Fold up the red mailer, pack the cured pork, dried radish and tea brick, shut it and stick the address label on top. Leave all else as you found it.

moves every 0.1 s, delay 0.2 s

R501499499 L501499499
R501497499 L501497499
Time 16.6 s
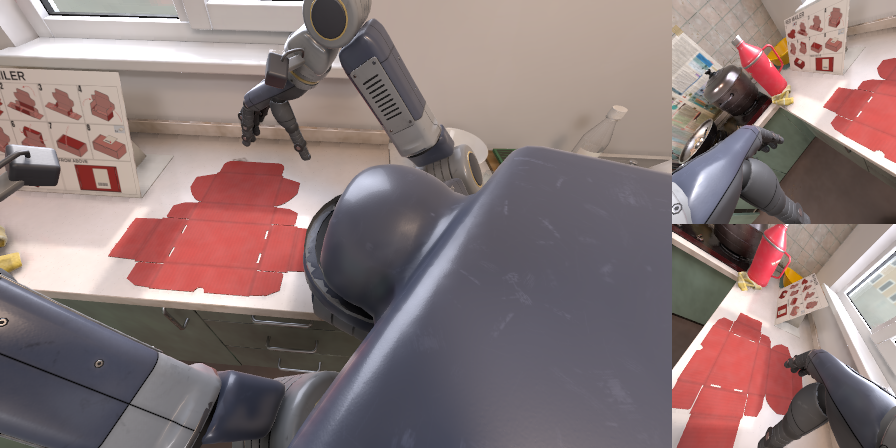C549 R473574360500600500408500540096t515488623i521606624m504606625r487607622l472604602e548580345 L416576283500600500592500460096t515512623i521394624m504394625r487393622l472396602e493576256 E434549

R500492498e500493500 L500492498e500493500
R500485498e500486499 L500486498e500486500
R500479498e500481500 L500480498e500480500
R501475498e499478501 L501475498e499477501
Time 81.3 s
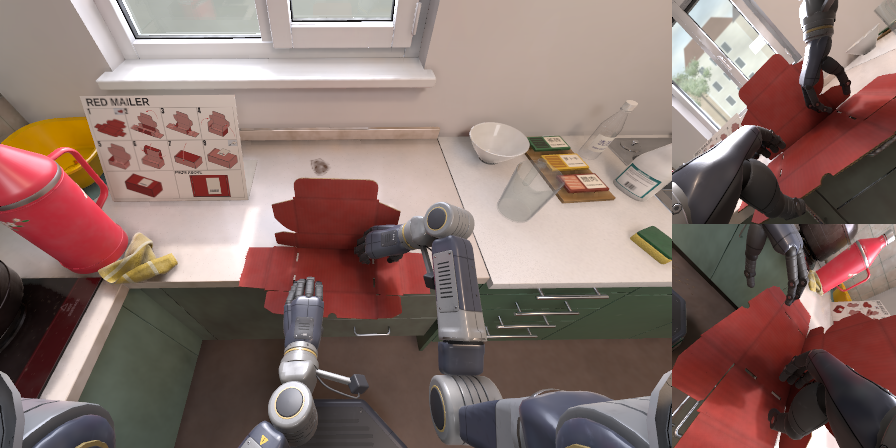C552 R524657345507596528400506505046t515519624i521578625m504581625r488580622l472582609e550632262 L488658313496581559496558419076t515498625i521407625m504406625r488407621l472406607e442620200 E500552

R477505500504499500500t500495500i500501500m500498500 L500519505t501480500i500511501m500505500
R490512499t500496500i500501500 L500510509t500495500i500503500m500502500
R498517499 L501503512t500505500i500498500
R500518499 L501501513
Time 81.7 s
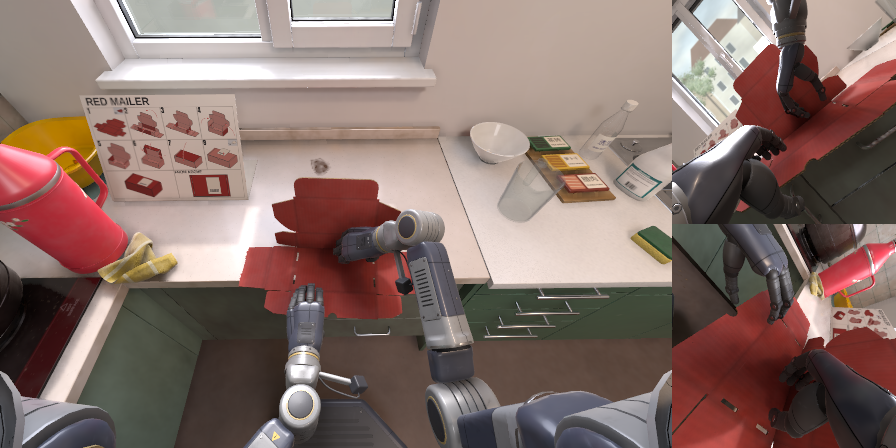C552 R513659345508594534400507504042t515520624i521576625m504578625r488577622l472579609e549632260 L488667316496580559496559419058t516486625i521415626m504411625r488410621l473409609e442623205 E500552

R501515498 L501496511
R503514499 L500488506
Ri502505501 L500482504
Ri502506502 L500480504
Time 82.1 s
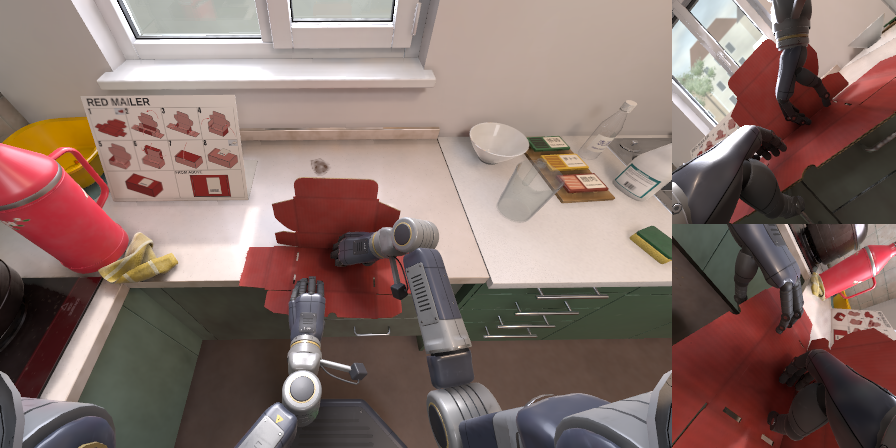C552 R512662346505593535400504504043t515517624i520573624m504577625r488577622l472579609e549633260 L488666322495580559496559420069t515495625i521411626m504411625r488410621l473409608e443625209 E500552

L501481505498502499500
Ri503507502 L501482507496505498500t499497500e509498496
Ri503508502 L500485509495507498500
L499488510493509498500t499495500
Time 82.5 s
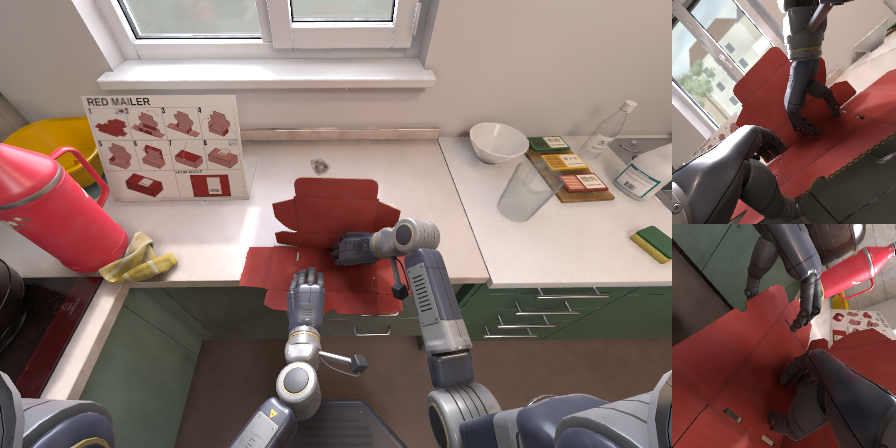C552 R512662346504593535400503503043t515517624i520573624m504577625r488577622l472579609e549633259 L488658323498582557495557418073t515499624i521411626m504411625r488410621l473409608e446624207 E500552

Ri503509502 L499489510491511498500t499494500
L498491510489512501500t498493500
Ri503509502 L497493511488512503500
L497494511488512504500t497493500
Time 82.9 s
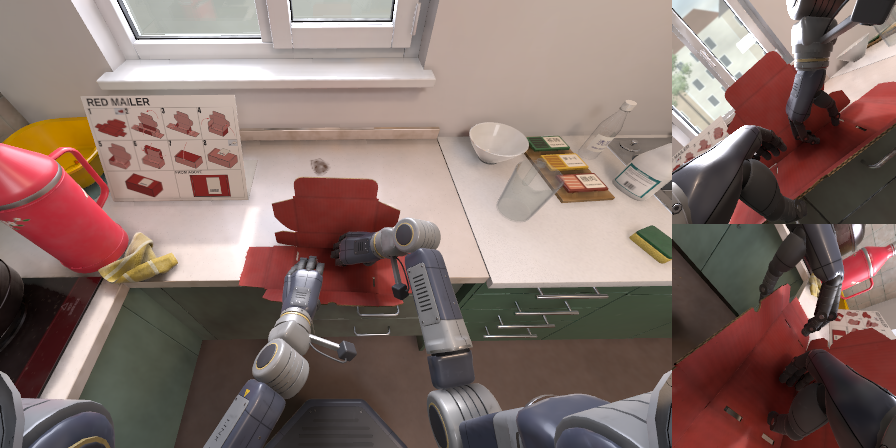C552 R512662346504593535400503504044t515517624i520574625m504577625r488577622l472579609e549633260 L488653326507588548485548414072t517498624i521411626m504411625r488410621l473409608e442627213 E500552

R502514498i504509502 L497495511488513506500
Ri504510502 L496496511489513506500t496493500
L495497511489513506500
L495499510489513507500t495494500
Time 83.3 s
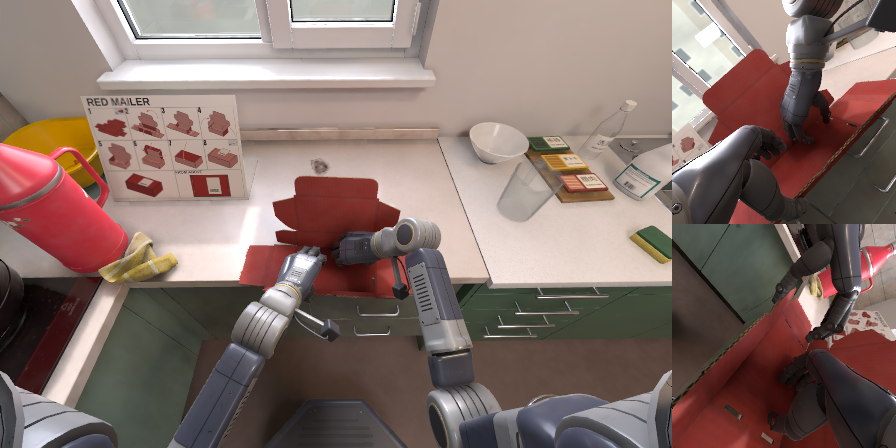C552 R512662346504593536400503504044t515517624i520575625m504577625r488577622l472579609e549633259 L487651330508595530465531412070t517496624i521411626m504411625r488410621l473409608e442631225 E500552

Ri504510502 L495500510489513507500
L495502509489513508500t494494500
Ri504511501 L496505507489512508500
L497512506488508509500t493495500
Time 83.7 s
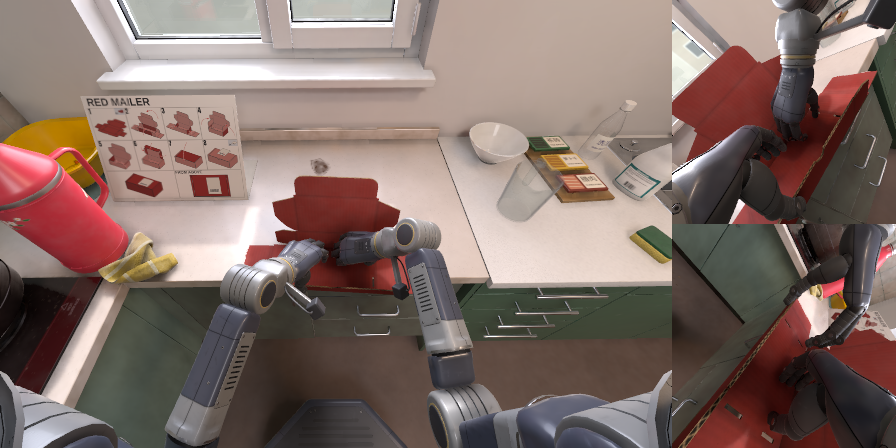C552 R512662346504593536400503504044t515517624i521575626m504577625r488577622l472579609e549633259 L486651333503599514446514417069t517495624i521411626m504411625r488410621l473409608e446634240 E500552

L498518505487505509500
Ri505511501 L499520503488504509500t494497500
Ri505512501 L498521502490503507500
L499522502494502504500
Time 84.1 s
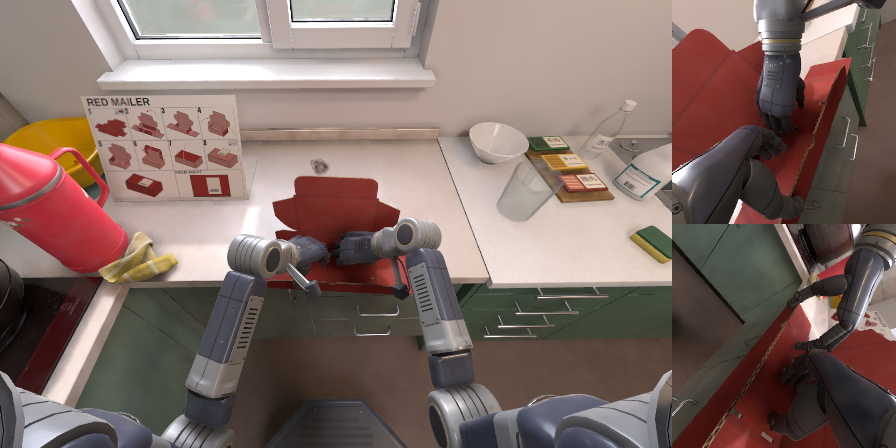C552 R512662346504593536400503504044t515517624i521575626m504577625r488577622l472579609e549633259 L485656334492600497437492423068t514494624i521411626m504411625r488410621l473409608e450634252 E500552

R503511498 L499520502
R508500497 L499513501t499498500
R514488496497501497500i504511500 L497512499t500497500
R519482495496507500500i502504499 Lt501497500
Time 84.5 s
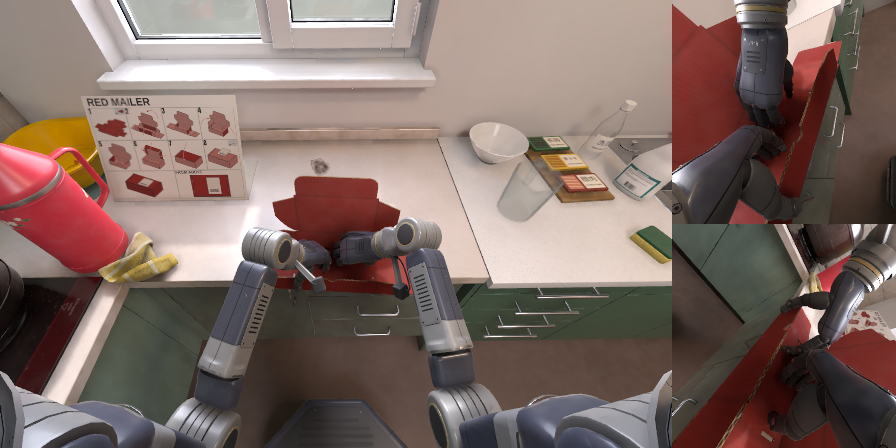C552 R513662346505593535400504504046t515517624i522580626m504577625r488577622l472579609e549633260 L485661334488599492435486425068t511495624i521414625m504411625r488410621l473409608e450634253 E500552

R522480493494513502500i497493499 Lt501497500i500496500
R523482491493516503500i496490499 Lt501497500i499495500m499500500
R523483491492517504500 Li499494500
R522484491492517504500i499496500 Lt501497500
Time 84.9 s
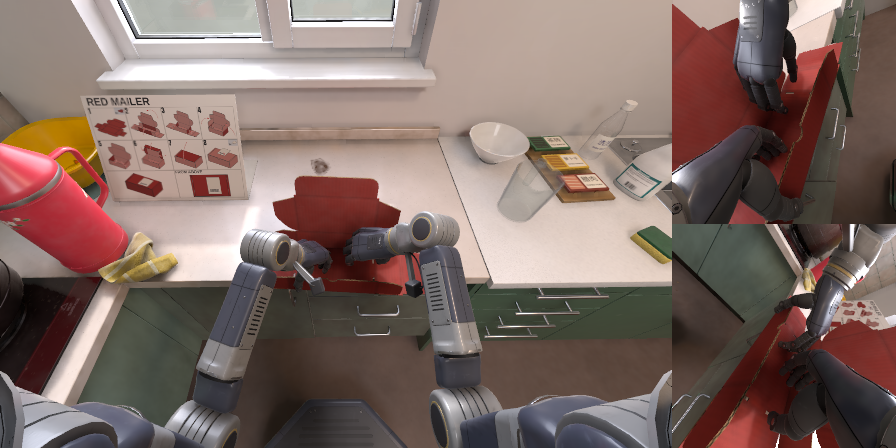C552 R522654343508596527402503517048t515517624i523583626m504577625r488577622l472579609e550633258 L485661334489599493434487426068t513495624i521414625m504411625r488410621l473409608e450634252 E500552

R522484491492516504500 Li499493500
R522484490492516504500
R520485490493517504500
R515490487495517505500 Li500492499
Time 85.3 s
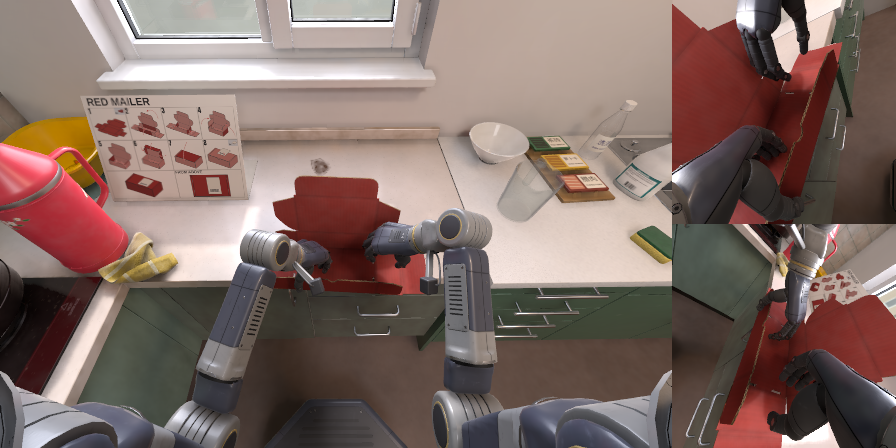C552 R532647338506599514409500541045t515517624i521577625m504577625r488577622l472579609e551633258 L485661334489599493434488426067t515494624i521414625m504411625r488410621l473409608e450634252 E500552

R509496484497517505500 Lt500499500
R506500482498517505500 Lt500499501i499491500
R504501482499517506500 Li499491500m501500500
R503501482499518506500 Li499490500
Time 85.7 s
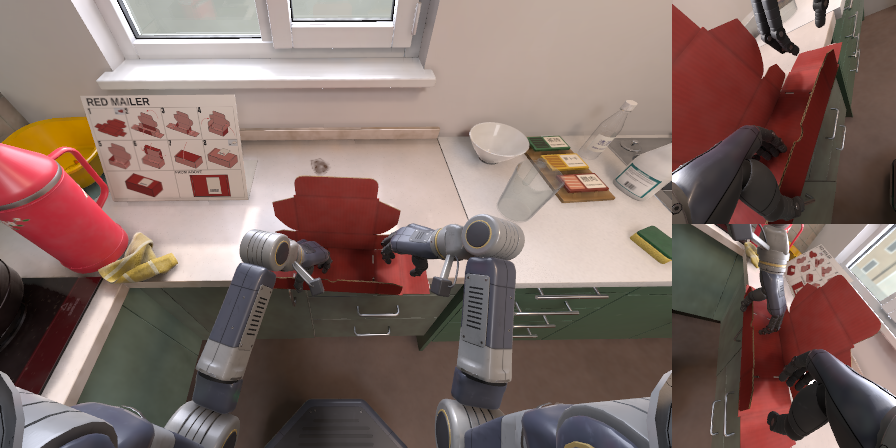C552 R538643331501600506423497564045t515517624i521577625m504577625r488577622l472579609e551634249 L485662334489599493434488426067t515495624i521413625m504411625r488410621l473409608e450634252 E500552

R503501481499518506500 Lt499498500
R503501482499517506500 Li499490499
R502502482500517506500 Li499489499
R500504480501517506500
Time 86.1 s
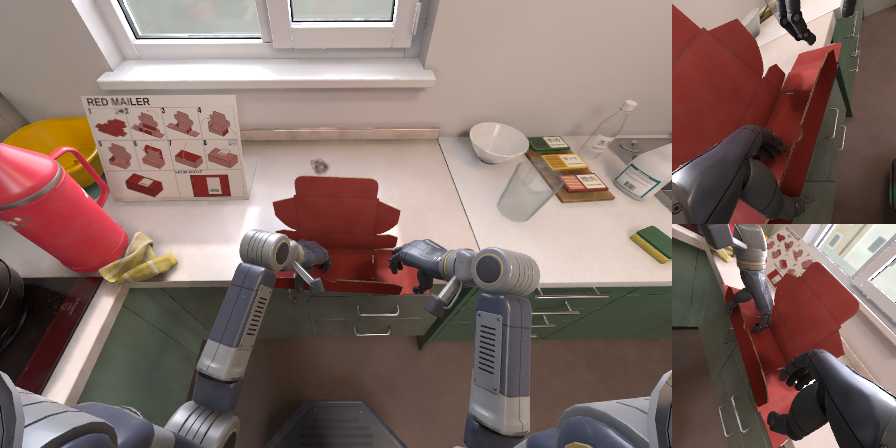C552 R539643322493600506444491582045t515517624i521577625m504577625r488577622l472579609e553633233 L485661334489599493434488426068t515495625i521413626m505411625r488410621l473409608e450634252 E500552

R498505478501517506500e508482446 Lm499500500
R496506477502517506500 Li500488499
R496506480503515506500
R498504489
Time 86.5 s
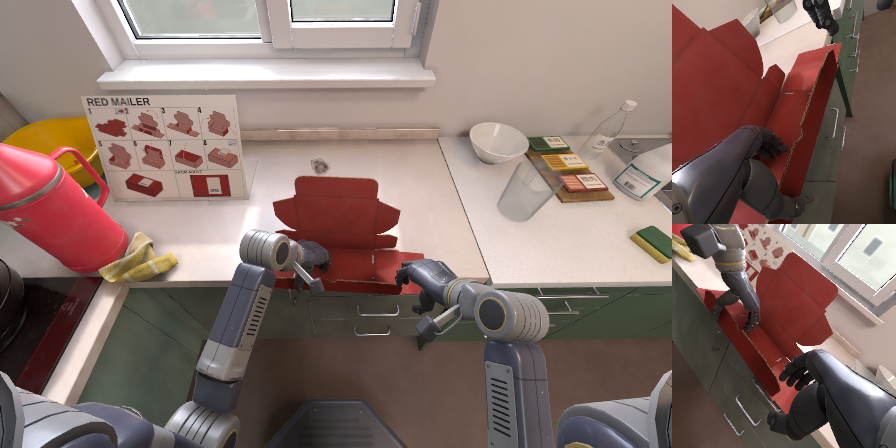C552 R539645313486598510469486594045t515517624i521577625m504577625r488577622l472579609e556625210 L485662334489599493434488426068t515495624i521413626m504411625r488410621l473409608e450634252 E500552

R499501498500502501500
Lt498499500i500488498
hold
hold
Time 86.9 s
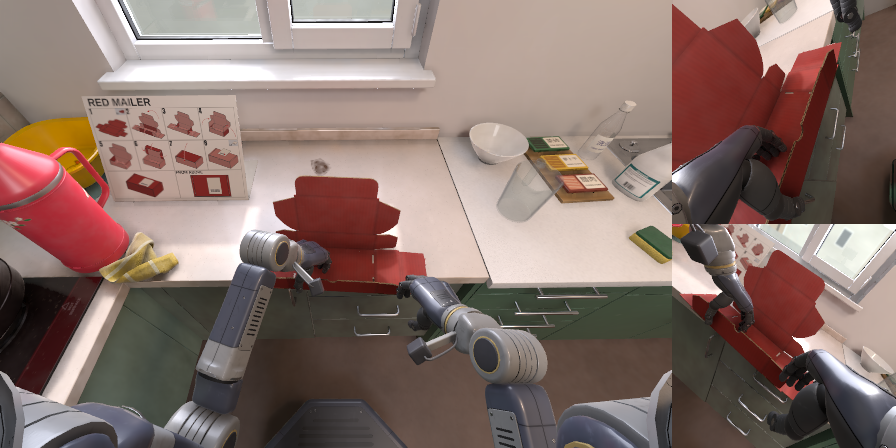C552 R538646309483598514480483596045t515517624i521577625m504577625r488577622l472579609e556621203 L485662334489599493434488426068t515495624i521412626m504411625r488410621l473409608e450634252 E500552

hold
R500502503 Lt499499500
R500502504
Li500487499m501500500
R500501502
